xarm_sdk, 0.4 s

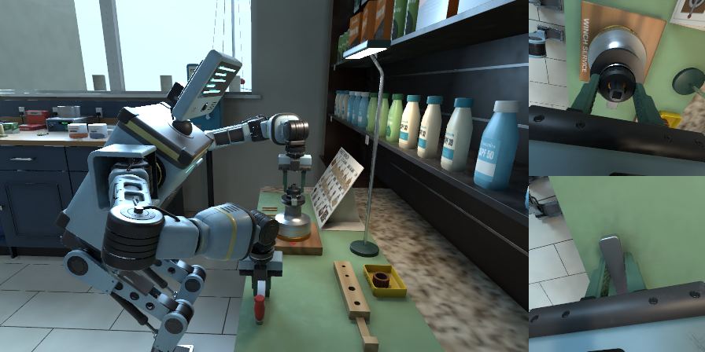R 448 -325 18, 1 14 -99, 100 -1 1, 22. L 547 -3 210, 0 0 -100, 100 -4 0, 49. Base. Camera 480 -1055 559, -3 96 -28, 100 4 1
right.set_servo_cartesian([448.4, -324.8, 17.6, 179.5, -7.8, 89.4])
right.set_gripper_position(168)
left.set_servo_cartesian([547.0, -3.2, 209.6, -179.8, 0.2, 87.8])
left.set_gripper_position(376)
base.move(0.0, 0.0, 0.0)

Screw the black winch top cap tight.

right.set_servo_cartesian([448.7, -324.5, 17.3, 179.5, -7.7, 89.4])
right.set_gripper_position(0)
left.set_servo_cartesian([547.5, -1.8, 208.6, -180.1, 0.5, 36.0])
left.set_gripper_position(300)
base.move(0.1, 0.0, 0.0)
